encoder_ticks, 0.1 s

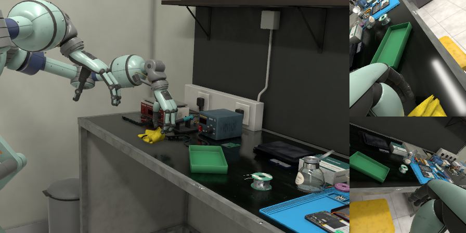R joints 105 20 -88 115 -112 94 -86, 483 15 227, 0 0 -100, 100 0 0, 96, tips 15 -12 123, 21 106 124, 4 106 125, -13 107 122. L joints 51 54 -39 84 74 -80 -18, 580 386 58, -18 12 -98, -79 57 22, 31, tips 15 -24 124, 23 -69 125, 6 -70 125, -10 -40 66. Torso joints 319. Camera 911 -1066 460, -18 95 -23, 98 20 4
3242,2273,1048,3357,775,3116,1070,96,15,-12,123,21,106,124,4,106,125,-13,107,122,2633,2668,1602,3009,2890,1133,1841,31,15,-24,124,23,-69,125,6,-70,125,-10,-40,66,319

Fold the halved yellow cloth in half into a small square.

3242,2273,1048,3356,775,3116,1070,96,15,-12,123,21,106,124,4,106,125,-13,107,122,2586,2722,1643,3059,2932,1165,1834,31,15,-23,124,23,-70,125,6,-70,125,-10,-40,66,319
